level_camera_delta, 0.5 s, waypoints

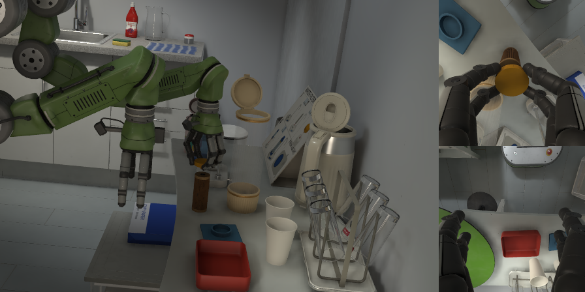R -132 466 1058, 0 100 0, -3 0 100, 126, tips 18 -74 147, 18 74 147, -18 74 147, -18 -74 147. L 7 535 1425, 0 100 0, -75 0 66, 29, tips 19 22 146, 18 -23 146, -18 -23 146, -18 24 146. Base. Camera 681, 3 32 95, 99 -10 0

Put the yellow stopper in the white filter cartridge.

R500500500 L466422571500500500485t500493498i500510497m500512497r500489497
